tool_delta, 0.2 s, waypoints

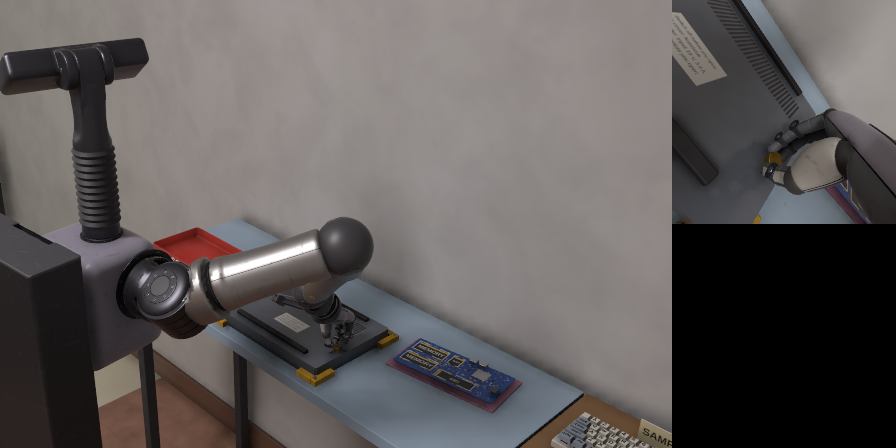R 24 949 1433, 0 100 -1, 62 1 78, 9, tips 14 28 104, 21 50 105, 5 51 105, -9 36 47. Base. Camera 991, 1 43 90, 100 -3 0

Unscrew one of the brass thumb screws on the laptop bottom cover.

R499500500499500460491t500516494i498493497m500493497r500500500 B500500500
